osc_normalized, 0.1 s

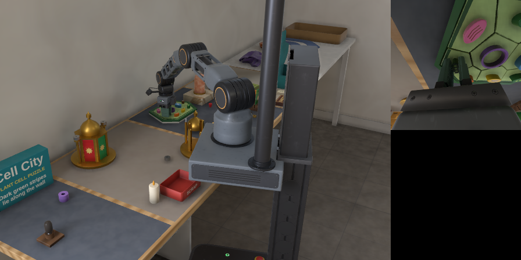R 444 -453 833, 0 0 -100, -11 -99 0, 15. Base. Camera -102 1370 1693, 19 -87 -45, -98 -22 0

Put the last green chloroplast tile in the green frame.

[0.000, 0.000, 0.000, 0.000, 0.000, 0.000, 0.26, 0.000, 0.000, 0.000]
